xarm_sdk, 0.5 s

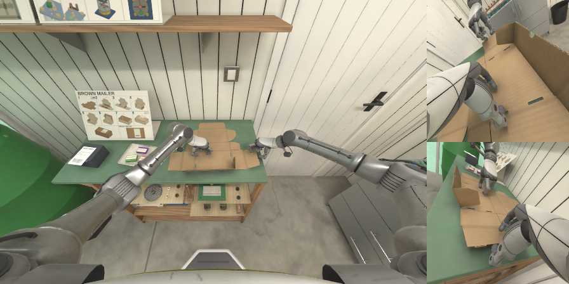R 630 -240 31, -2 23 -97, 53 83 18, 21, tips 16 27 122, 17 81 124, 6 47 81, -11 44 72. L 647 64 7, 1 0 -100, -17 99 -1, 27, tips 15 -21 122, 16 -81 123, 6 -47 80, -11 -44 71. Base. Head 0 48. Camera 130 -2 695, 67 0 -74, 0 -100 0
right.set_servo_cartesian([630.2, -240.0, 31.5, 169.6, -7.9, 148.9])
right.set_gripper_position(170)
right.move_thumb(15.8, 26.8, 122.0)
right.move_index(16.5, 80.5, 123.7)
right.move_middle(6.4, 47.1, 80.6)
right.move_ring(-10.7, 43.6, 71.5)
left.set_servo_cartesian([647.4, 64.3, 6.7, -179.6, 0.5, -170.1])
left.set_gripper_position(222)
left.move_thumb(14.8, -21.0, 122.3)
left.move_index(16.5, -81.2, 123.5)
left.move_middle(6.4, -47.3, 80.2)
left.move_ring(-11.1, -43.7, 71.4)
base.move(0.0, 0.0, 0.0)
head.move(0.0, 47.9)

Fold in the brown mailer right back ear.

right.set_servo_cartesian([667.7, -224.6, 55.1, 169.7, -7.8, 148.8])
right.set_gripper_position(219)
right.move_thumb(14.8, 21.3, 122.5)
right.move_index(16.6, 81.2, 123.2)
right.move_middle(6.4, 46.5, 80.2)
right.move_ring(-10.7, 43.7, 71.5)
left.set_servo_cartesian([645.4, 65.6, -8.3, -181.0, 0.0, -169.9])
left.set_gripper_position(259)
left.move_thumb(14.7, -22.6, 122.6)
left.move_index(14.5, -92.8, 127.7)
left.move_middle(6.4, -47.3, 80.1)
left.move_ring(-11.1, -43.7, 71.3)
base.move(0.0, -0.2, 0.0)
